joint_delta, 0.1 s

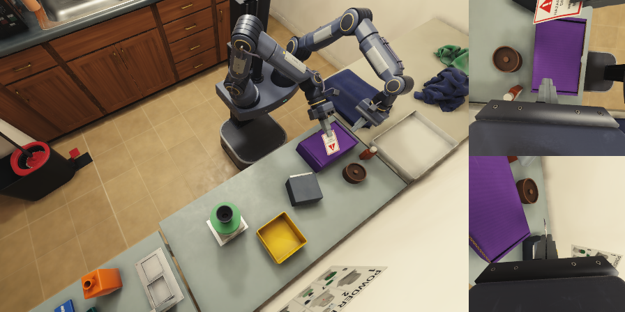R joints -33 24 1 113 -98 47 19, 546 -77 199, 85 -13 -51, 50 -7 86, 0. L joints -19 44 -10 59 7 77 -80, 583 60 166, 0 -34 -94, -100 1 0, 0. Torso joints 438. Base. Camera 734 -656 956, -38 24 -89, 56 83 -1

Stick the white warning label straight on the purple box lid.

R473538519512458504555499 B500500500
